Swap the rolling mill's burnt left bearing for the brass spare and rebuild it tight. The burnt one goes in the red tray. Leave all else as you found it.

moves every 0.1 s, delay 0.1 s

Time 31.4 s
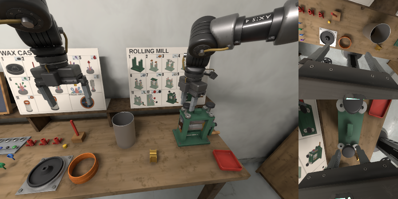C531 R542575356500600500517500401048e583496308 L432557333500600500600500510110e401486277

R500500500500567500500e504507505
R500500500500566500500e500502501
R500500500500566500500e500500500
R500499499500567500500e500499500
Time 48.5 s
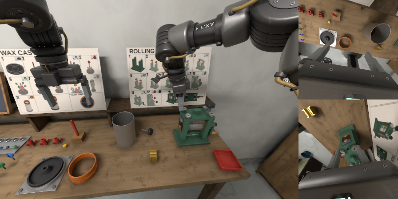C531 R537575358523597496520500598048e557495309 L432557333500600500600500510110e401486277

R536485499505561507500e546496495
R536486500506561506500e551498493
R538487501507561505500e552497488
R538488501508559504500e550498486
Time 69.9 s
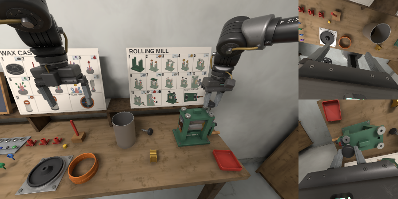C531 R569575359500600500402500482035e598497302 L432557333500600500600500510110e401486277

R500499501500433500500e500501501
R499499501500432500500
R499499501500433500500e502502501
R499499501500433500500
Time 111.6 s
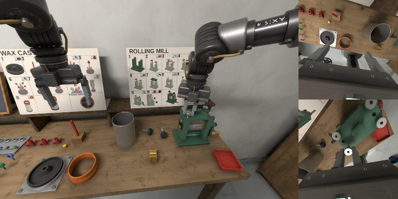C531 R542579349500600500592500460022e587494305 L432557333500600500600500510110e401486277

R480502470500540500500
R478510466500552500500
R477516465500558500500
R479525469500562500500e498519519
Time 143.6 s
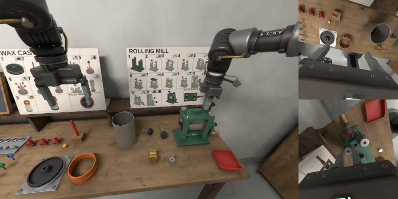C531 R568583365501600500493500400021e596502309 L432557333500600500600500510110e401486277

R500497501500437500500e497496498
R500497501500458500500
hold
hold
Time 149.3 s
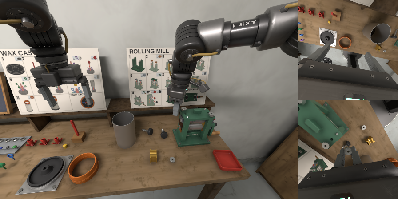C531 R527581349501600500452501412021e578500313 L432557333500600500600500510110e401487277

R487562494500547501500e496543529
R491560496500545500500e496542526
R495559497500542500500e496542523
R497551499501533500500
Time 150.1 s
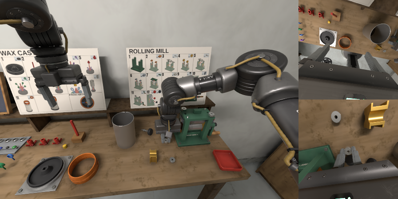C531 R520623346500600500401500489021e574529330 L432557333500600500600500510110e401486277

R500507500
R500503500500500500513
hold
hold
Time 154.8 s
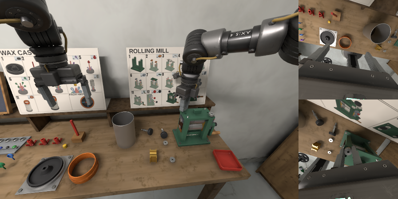C531 R541583363500600500568500573022e581502314 L432556333500600500600500510110e401486277

R500500500500434500500
R500500500500435500500e501502502 L500500500
R500500500500435500500
R500500500500435500500e500502502
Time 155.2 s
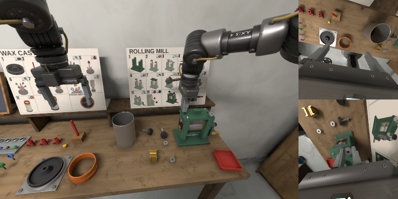C531 R541584363500600500486500599022e581501313 L432557333500600500600500510110e401486277

R500500500500435499500e500502501
R500500501500434500500
R500500501500434500500e498499500
R500500501500434500500e499499500
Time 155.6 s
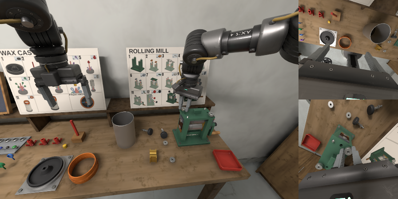C531 R541583362500600500415500552022e581501313 L432556333500600500600500510110e401486277

R500500501500434500500e500501501 L500500501
R500500501500435500500
R499500501500435500500e499501501
R498500501500434500500 L499500500
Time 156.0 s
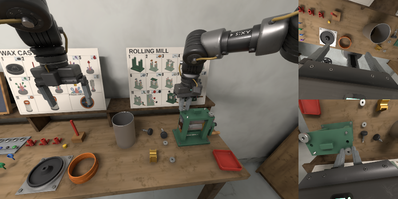C531 R541583362500600500409500458022e580501313 L432556333500600500600500510110e401486277

R498500501500434500500e500502502
R498500501500435500500e501502502
R498500501500435501500
R498500501500433501500e501501500
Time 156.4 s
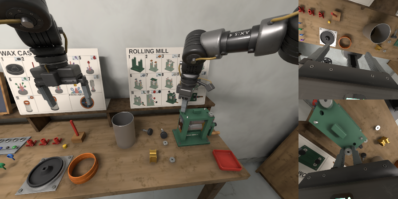C531 R541584362501600500464500407022e580502314 L432557333500600500600500510110e400487277

R498500501500434500500
R498500500500435500500e500502501
R498500500500434500500
R498500500499438500500
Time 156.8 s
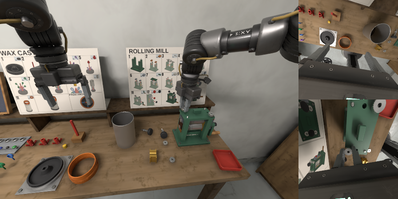C531 R541583363501600501550500413022e580501313 L432556333500600500600500510110e400486277

R498500500499459500500
R499500499499481500500 L500500500
hold
hold
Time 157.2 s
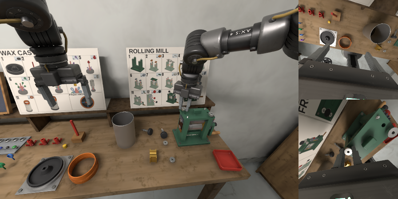C531 R541583363500600500584500446022e579499312 L432556333500600500600500510110e401486277

hold
R499500499500501500512
hold
R499500500
hold
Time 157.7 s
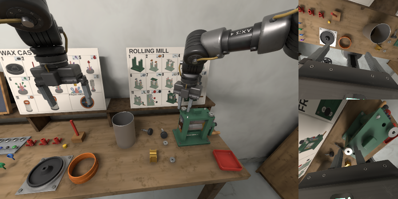C531 R541583362500600501584500446034e579499312 L432556333500600500600500510110e401486277

R500500500500514500500
R500500500500537500500
R500500500500557500500
R500500500500565500500
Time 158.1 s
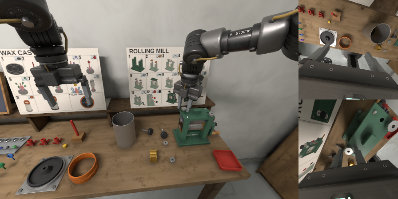C531 R541583363500600500571500430034e580500313 L432556333500600500600500510110e401486277

R500500500500567500500
R501500500500567500500e504506504
R501500499500567500500
R500500499500567500500e501499499
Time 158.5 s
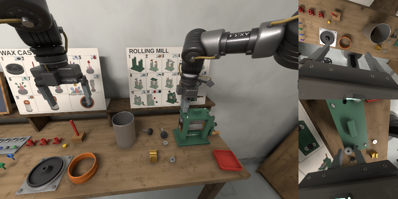C531 R541583363500600500491500400034e582505315 L432556333500600500600500510110e401486277

R500500500501567500500e500499499
R500500500501567500500e499497498
R500500500500566500500e500501501
R500500500500567500500e500500500
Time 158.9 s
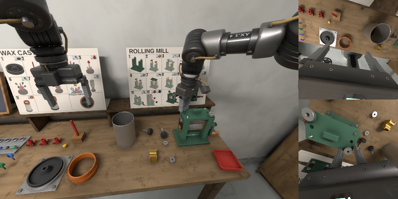C531 R541583363500600500417500445034e582504315 L432556333500600500600500510110e401486277

R500500500500567500500e499499500
R500500500500567500500e500499499
R500499500500567500500e500500500
R500499500500567500500e500501501
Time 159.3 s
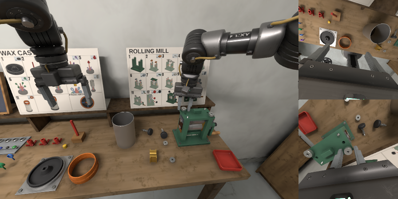C531 R541584363500600500405500531034e582504315 L432557333500600500600500510110e401486277

R500500500500567500500e499499499
R500500499500567500500
R500500499500567500500e500499500
R500500500500567500500e500500501
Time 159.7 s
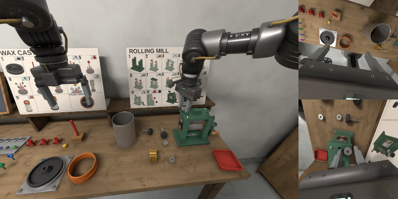C531 R541583363500600500465500594034e582505315 L432556333500600500600500510110e401486277

R500500500500567500500e498497499
R500500500500567500500
R500499500500553500478e500500500
R500500500500530500500
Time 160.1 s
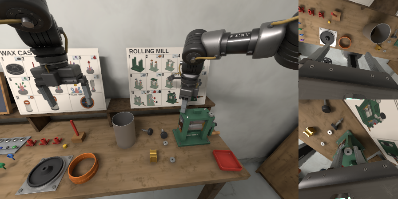C531 R541583363500600500560500580034e583505316 L432557333500600500600500510110e401486277

hold
hold
R500500499500486500500
R500500499500462500500
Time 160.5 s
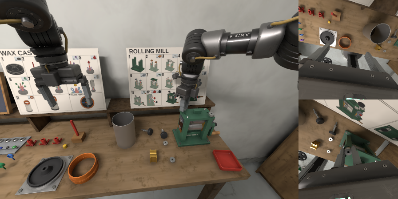C531 R541584363500600500572500570021e582505316 L432557333500600500600500510110e401486277

R500500499500443500500e494490493
R500500500500435500500
R500500500500434500500e496494496
R500500500500433500500e500500500
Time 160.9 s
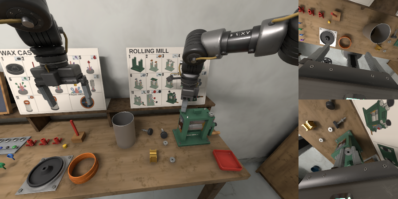C531 R541583363500600500517500599021e581502314 L432556333500600500600500510110e401486277

R500500500500433500500
R500500501500433500500e500501501
R500500501500432500500
R500500501500433500500e500501501
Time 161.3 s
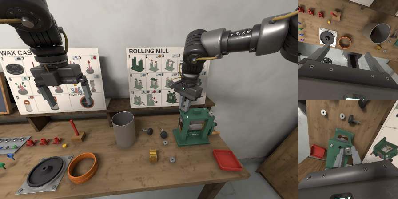C531 R541583362500600500433500575021e580501313 L432556333500600500600500510110e401486277

R499500501500433500500e499501501
R499500501500433500500e500501501
R499500501500432500500e500501501
R499500501500433500500
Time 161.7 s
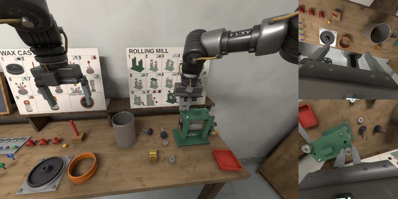C531 R541583362500600500400500494021e580501313 L432556333500600500600500510110e401486277

R498500501500433500500e500501501 L499501500
R498500501500433500500
R498500501500433500500e500501501
R498500501500433500500e500502501 L499500500
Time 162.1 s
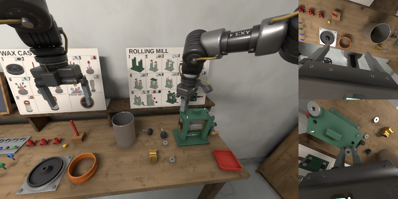C531 R541583362500600500442500418021e580501313 L432557333500600500600500510110e400487277

R498500501500433500500
R497500501499432500500e499500500
R497500500499433500500
R498500500499433500500
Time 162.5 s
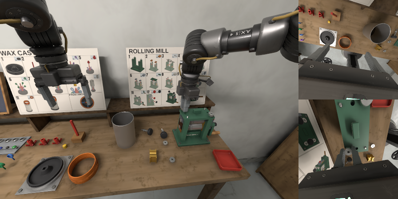C531 R541583363501600501528500404021e580501313 L432556333500600500600500510110e400486277

R498500500499447501500
R498500500499470500500
hold
R499500499 L500500501
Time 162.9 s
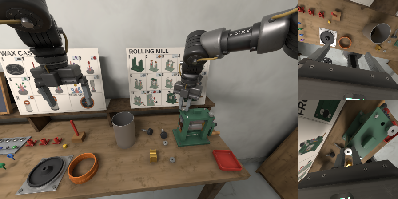C531 R541583363500600500583500445021e579499312 L432557333500600500600500510110e400487277

R499500499500500500500
L500500500
hold
R498500499500501500513
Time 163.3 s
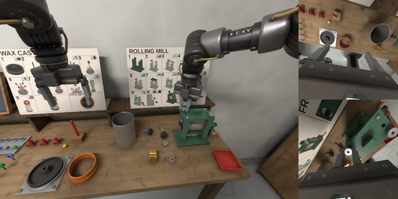C531 R541583363500600500584500446021e579499311 L432557333500600500600500510110e401487277

hold
hold
R500500500
R501500500500504500500
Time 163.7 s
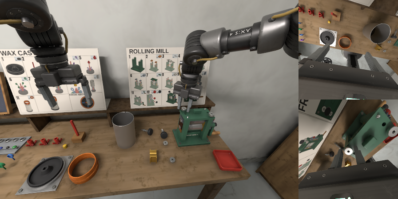C531 R541583362500600500584500446034e579499312 L432557333500600500600500510110e401487277

R501500500500525500500
R500500500500548500500
R500500500500563500500
R500500500500566500500
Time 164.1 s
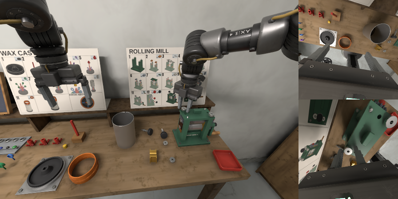C531 R541584363500600500555500417034e580502314 L432557333500600500600500510110e401487277

R500500500500567500500
R500500500501567500500e503506503
R500500500500567500500
R500499500500567500500e500499499
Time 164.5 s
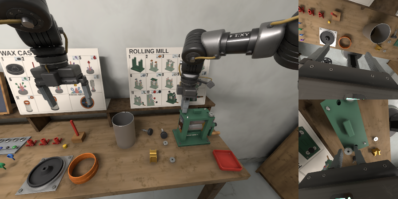C531 R541584362500600500480500402034e582505315 L432557333500600500600500510110e401486277

R500499500500567500500e499498499
R500500500501567500500e499497498
R500500499500567500500e500500500
R500500500500567500500e501500500
